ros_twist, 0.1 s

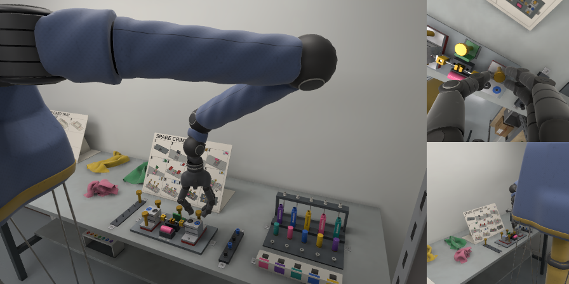R 490 -343 901, 0 0 -100, 42 -91 0, 28, tips 0 -26 176, 15 24 178, -15 25 178. Base. Camera -276 -783 1543, 83 40 -38, 42 -91 -3

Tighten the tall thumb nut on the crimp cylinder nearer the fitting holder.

twist: {linear: {x: 0.000, y: 0.000, z: 0.000}, angular: {x: 0.00, y: 0.00, z: 1.40}}
gripper: {position: 0.028}
thumb: {thumb_x: 0.000, thumb_y: 0.000, thumb_z: 0.000}
index: {index_x: 0.000, index_y: 0.000, index_z: 0.000}
middle: {middle_x: 0.000, middle_y: 0.000, middle_z: 0.000}
cmd_vel: {linear: {x: 0.000, y: 0.000}, angular: {z: 0.00}}
